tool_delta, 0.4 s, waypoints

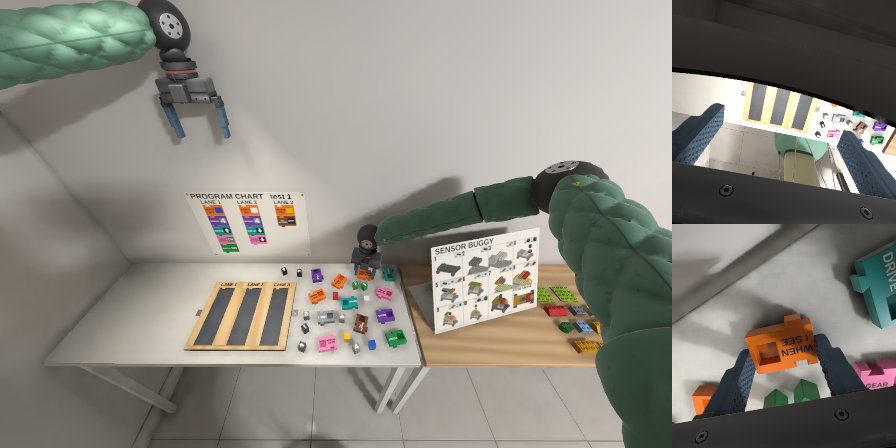R 119 742 583, 0 100 0, 95 0 -31, 57. L -347 187 605, 0 100 0, 100 0 0, 110. Camera 762, 0 63 77, 100 0 0

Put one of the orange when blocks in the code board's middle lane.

R498496467500500499490 L500499500500500500500
